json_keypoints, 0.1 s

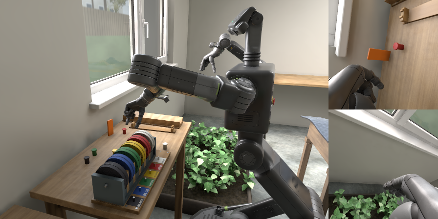R 330 -470 305, 0 0 -100, 91 -42 0, 96, tips 15 -12 123, 21 106 124, 4 106 125, -13 107 122, -28 104 102. L 505 183 118, 8 51 -86, -94 34 11, 45, tips 15 -5 125, 15 -86 126, 6 -43 74, -10 -40 66, -21 -39 60. Base. Camera -70 986 534, 42 -85 -33, -89 -45 1
{"right": {"points": [330.8, -470.3, 424.6, 277.6, -445.9, 304.9, 382.9, -494.4, 304.4], "thumb": [14.9, -12.0, 123.1], "index": [21.1, 105.6, 124.2], "middle": [4.0, 106.3, 125.3], "ring": [-12.5, 106.7, 121.6], "little": [-28.1, 104.4, 102.2]}, "left": {"points": [495.5, 121.9, 221.1, 475.2, 193.9, 121.8, 535.6, 172.1, 114.8], "thumb": [15.3, -5.1, 124.7], "index": [14.8, -86.1, 125.5], "middle": [6.1, -43.3, 74.1], "ring": [-9.5, -40.2, 66.5], "little": [-21.3, -38.7, 59.7]}, "base": [0.0, 0.0, 0.000]}

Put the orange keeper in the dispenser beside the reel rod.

{"right": {"points": [331.0, -470.3, 424.5, 277.6, -445.9, 304.8, 383.0, -494.5, 304.2]}, "left": {"points": [512.6, 121.3, 223.1, 505.4, 192.6, 121.7, 559.8, 160.6, 115.2], "thumb": [15.3, -6.6, 124.7], "index": [14.7, -86.4, 125.5], "middle": [6.1, -43.4, 73.7], "ring": [-9.6, -40.2, 65.8], "little": [-21.0, -38.3, 59.4]}, "base": [0.0, 0.1, 0.000]}
